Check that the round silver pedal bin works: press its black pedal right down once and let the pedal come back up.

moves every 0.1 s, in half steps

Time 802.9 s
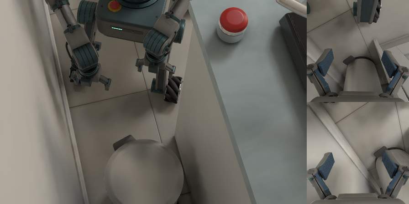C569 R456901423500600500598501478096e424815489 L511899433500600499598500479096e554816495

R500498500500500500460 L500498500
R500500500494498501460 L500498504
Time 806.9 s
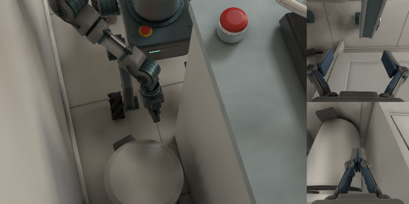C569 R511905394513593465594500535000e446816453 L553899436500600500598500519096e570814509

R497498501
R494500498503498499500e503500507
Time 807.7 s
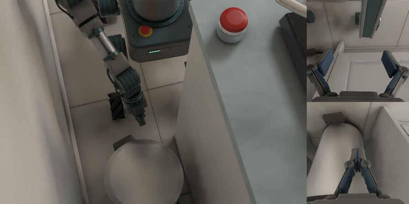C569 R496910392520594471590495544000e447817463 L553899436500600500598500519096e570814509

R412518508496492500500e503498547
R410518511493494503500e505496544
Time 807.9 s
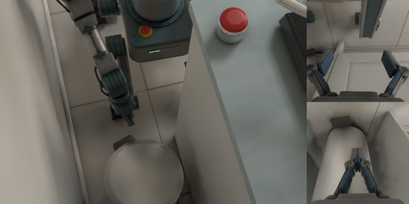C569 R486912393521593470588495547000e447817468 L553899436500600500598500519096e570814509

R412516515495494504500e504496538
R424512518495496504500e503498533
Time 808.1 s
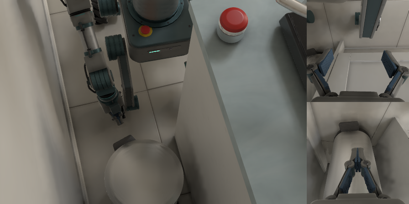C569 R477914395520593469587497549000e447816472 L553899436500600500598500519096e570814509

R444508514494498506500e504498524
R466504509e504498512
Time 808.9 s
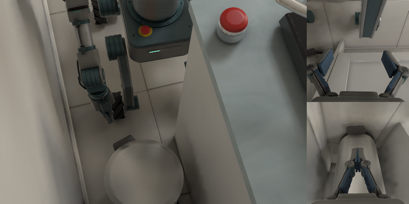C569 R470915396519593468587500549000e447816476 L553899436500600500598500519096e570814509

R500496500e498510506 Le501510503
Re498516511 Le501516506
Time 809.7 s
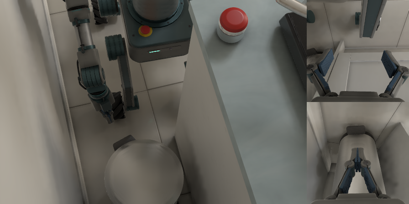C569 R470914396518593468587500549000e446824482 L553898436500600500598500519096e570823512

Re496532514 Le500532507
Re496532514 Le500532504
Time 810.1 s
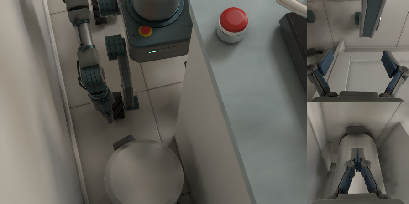C569 R471914396518593468587500549000e445831485 L553898436500600499598500519096e570830513

Re495532511 Le498534503
Re496530509 Le498534503
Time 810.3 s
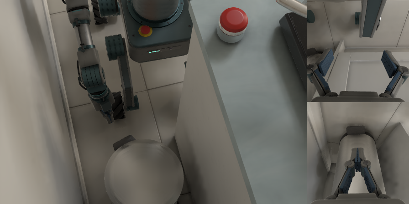C569 R471914396518593468587500549000e444835486 L553898436500600500598500519096e570833514

Re496530509 Le497532501
R498498499e496528507 Le497532501
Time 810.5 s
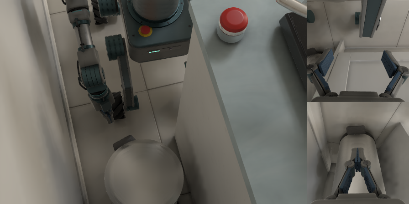C569 R471914396518593468587500549000e444838487 L553898436500600500598500519096e570837514

Re496528507 Le497532501
Re497528505 Le496530500
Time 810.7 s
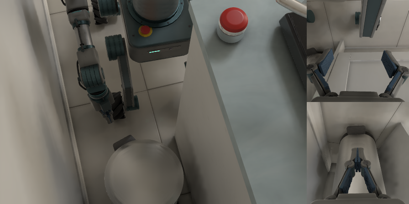C569 R470915396518593468587500549000e443841488 L553898436500600499598500519096e570840515

Re498524503 Le496526500
Re498518503 L500500500e497520498
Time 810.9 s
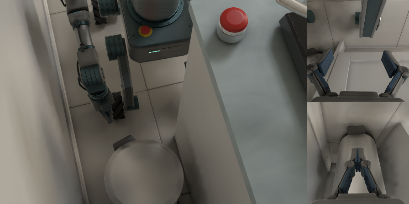C569 R470915396518593468587500549000e443844489 L553898436500600499598500519096e569843515

R501498503e499514502 Le498516499
R501500503e499512502
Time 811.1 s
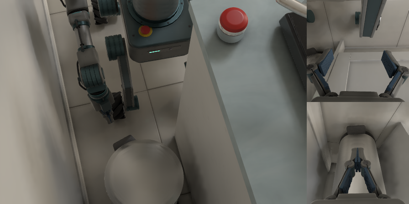C569 R470914396519593467587500549000e443845489 L553898436500600499598500519096e569845515

Re500508500 L501500503
R499500502
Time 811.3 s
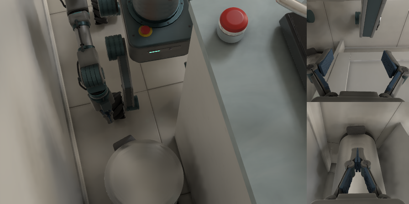C569 R470915396519593468587500549000e443846490 L553899436500600499598500519096e569846515

R499498502
hold
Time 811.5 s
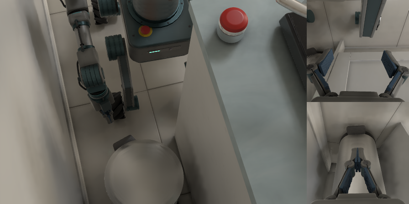C569 R470915396519593467587500549000e443846490 L553898436500600499598500519096e569846515

hold
hold
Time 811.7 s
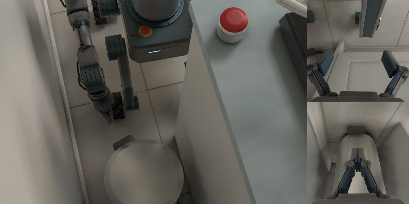C569 R470915396519593468587500549000e443846490 L553899436500600499598500519096e569846515

R506518490
R511538476
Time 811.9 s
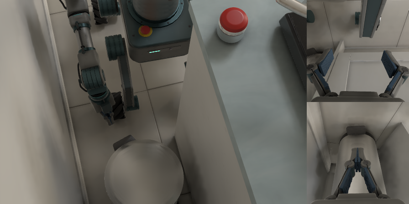C569 R471918394519593468587500549000e443847488 L553899436500600499598500519096e569846515

R516556465
R519568460
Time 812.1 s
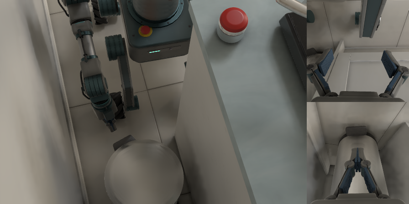C569 R473925390519593468587500549000e445850484 L553899436500600500598500519096e569846515

R519572460
R520572461
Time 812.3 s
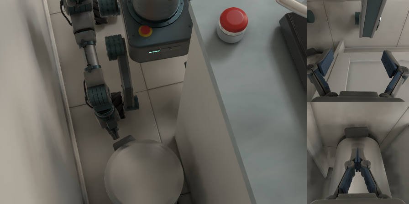C569 R475934385519593468587500549000e447853477 L553899436500600500598500519096e569846515

R519574463
R518574464
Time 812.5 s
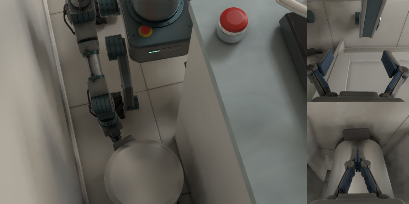C569 R477942381519593468587500549000e450855470 L553899436500600500598500519096e569846515

R516570468500498500500
R515562474
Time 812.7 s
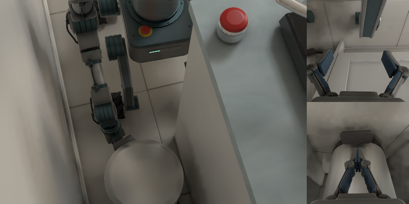C569 R479951378519593468587500550000e452857463 L553899436500600500598500519096e569846515

R512548482
R508532488
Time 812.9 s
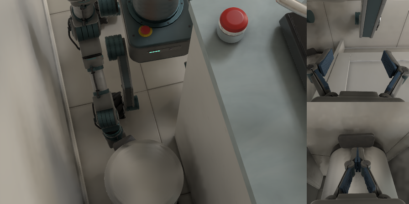C569 R480956376519593468587500550000e454858457 L553899436500600500598500519096e569846515

R503514495
hold
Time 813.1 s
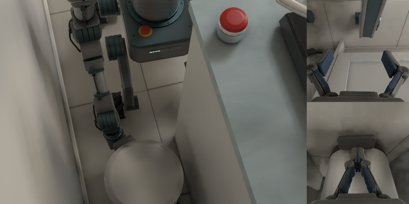C569 R480957375519593468587500550000e454858455 L553899436500600500598500519096e569846515

hold
R500498500
hold
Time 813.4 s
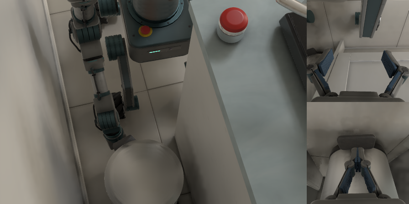C569 R480957375519593468587500550000e454858455 L553899436500600500598500519096e569846515

R501498498
R504504491
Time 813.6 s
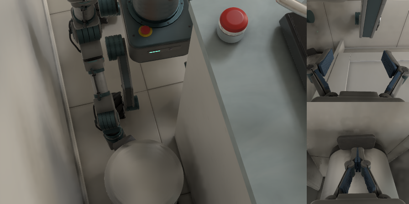C569 R480957375519593468587500550000e455858454 L553899436500600500598500519096e569846515

R507512481
R507518481
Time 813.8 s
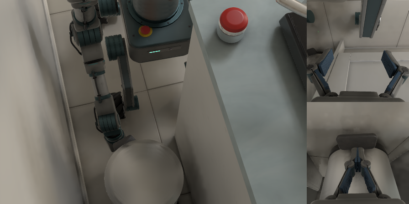C569 R481959373519593468587500550000e456859451 L553899436500600500598500519096e569846515

R506522487
R503520495
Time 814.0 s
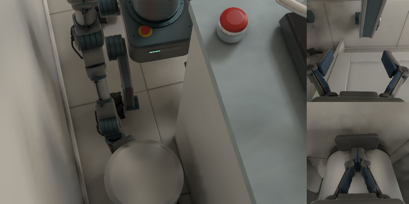C569 R482962371519593468587500550000e457859447 L553899436500600500598500519096e569846515

R501516498499500502500
R500512500
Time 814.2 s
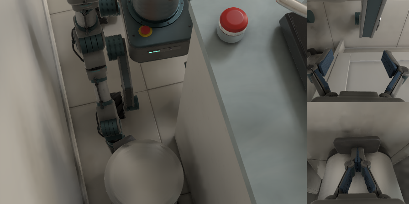C569 R482964371519593467587500550000e458859445 L553899436500600500598500519096e569846515

R499512502
R499518502
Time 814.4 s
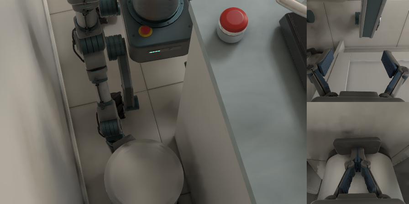C569 R482965371518593467587500550000e458859445 L553899436500600499598500519096e569846515

R499524502
R499524502
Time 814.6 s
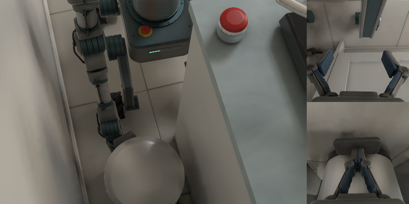C569 R482966371518593467587500550000e458859443 L553899436500600499598500519096e569846515

R499524502
R499520502
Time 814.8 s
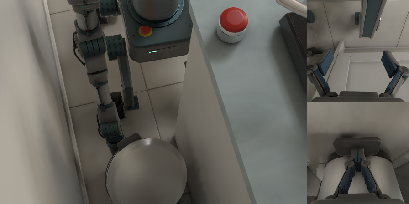C569 R482968371519593467587500550000e459858441 L553899436500600500598500519096e569846515

R499518502
R499514502
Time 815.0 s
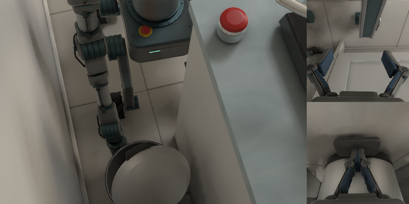C569 R482970371519593467587500550000e459858439 L553899436500600500598500519096e569846515

R499512502
R499508502
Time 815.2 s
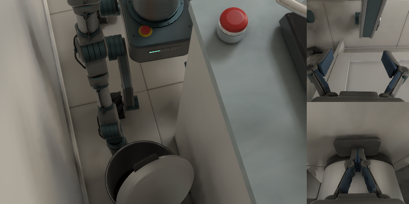C569 R482971371519593467587500550000e460858437 L553899436500600500598500519096e569846515

R499506502
R499508502
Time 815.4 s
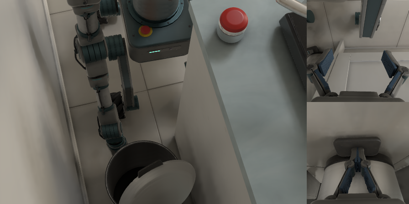C569 R482971371518593467587500550000e460858437 L553899436500600499598500519096e569846515

hold
R499508502
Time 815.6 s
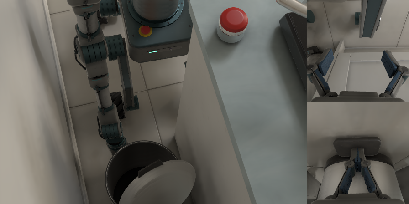C569 R482971371518593467587500550000e460858436 L553899436500600499598500519096e569846515

hold
hold
R499496502
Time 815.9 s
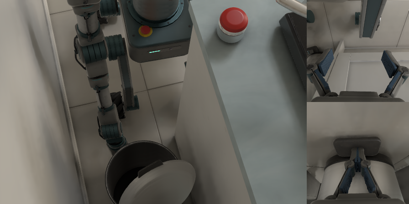C569 R482971371518593467587500550000e460858436 L553899436500600500598500519096e569846515

R499482502
R500464500
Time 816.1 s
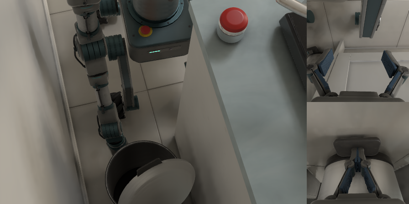C569 R482969371518593468587500550000e459859439 L553899436500600500598500519096e569846515

R500454500500500500540
R497446505500500500540e491502551
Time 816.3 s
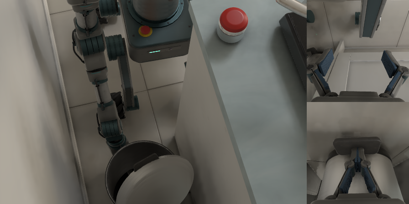C569 R482964371518593468587500550003e458859444 L553899436500600500598500519096e569846515

R494438510498500499540e488500559
R489428521498500499540
